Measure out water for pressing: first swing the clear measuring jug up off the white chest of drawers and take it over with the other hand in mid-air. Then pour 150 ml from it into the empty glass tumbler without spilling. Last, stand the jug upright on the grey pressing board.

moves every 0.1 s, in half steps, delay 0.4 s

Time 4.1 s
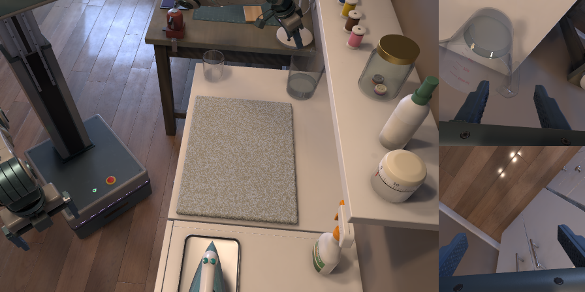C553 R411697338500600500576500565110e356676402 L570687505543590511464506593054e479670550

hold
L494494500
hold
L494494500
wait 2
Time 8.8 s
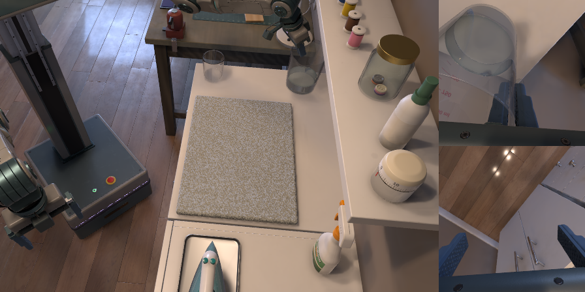C553 R413698339505600501580495560110e355677402 L576696501543590507470507595007e479671544

R538506519526530479500 L434468397498542501500
R537504521528530480500 L433472396498544501500
R535504522531528481500 L433476396498542501500
R533502523532528483500 L435478395499542498500
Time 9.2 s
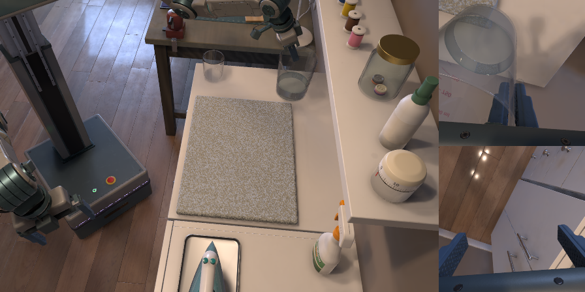C553 R420700341518598508587480544110e354677402 L567690486544590497492507599007e476675540

R531500522533528486500 L433482396500542500500
R531498522534528488500 L433482396500544500500
R529496523535526490500 L431484396498544501500
R526496522535526490500 L430488399498542501500
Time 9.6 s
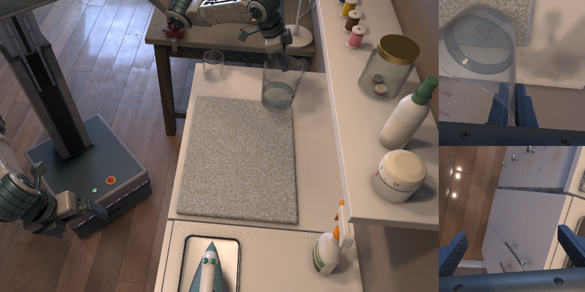C553 R427702345532593519590464523110e353677401 L556686468542590486518507598007e473677530

R524494522536526492500 L428490400499542498500
R523494523536526494500 L427490402499542498500
R523492523537526495500 L425492403498544501500
R522490521537526495500 L424492406498544501500
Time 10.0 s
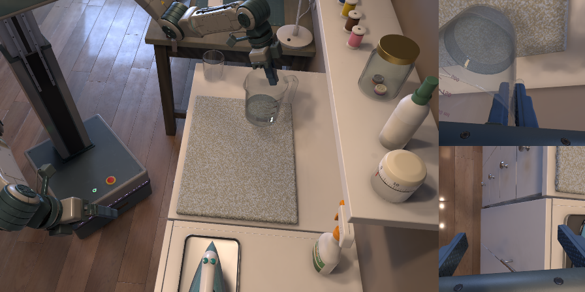C553 R433702348543585531589455500110e353676400 L546684449537590477542506590007e469679518

R522490521537526495500 L424492406498544501500
R520490522538524497500 L423494408497542499500
R521492524538524497500 L423496408497542499500
R521490524539524499500 L421498409497542499500
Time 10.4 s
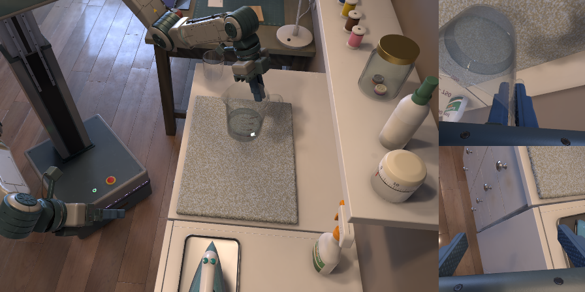C553 R438702352552575541586454476110e353676399 L534684432530590469564505577007e463681505

R521490524537526500500 L421498409498542501500
R520490522536526498500 L420500412498544501500
R521490524538524497500 L420500412498544501500
R521490524538524497500 L420500412498544501500
